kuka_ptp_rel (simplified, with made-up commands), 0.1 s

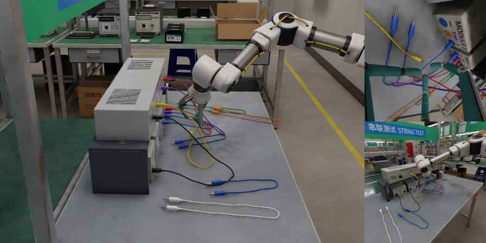R joints 116 23 -121 83 82 -91 132, 758 -266 861, 16 -55 -82, 23 -79 57, 25, tips 0 -16 168, 18 10 199, -17 10 199. Torso joints 222. Base. Camera 736 1152 1460, 4 -92 -40, -100 -4 0

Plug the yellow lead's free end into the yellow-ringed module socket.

PTP_REL {A1 -1.22, A2 -0.17, A3 -0.21, A4 -0.45, A5 -0.72, A6 0.58, A7 0.45}
GRIP(24.9)
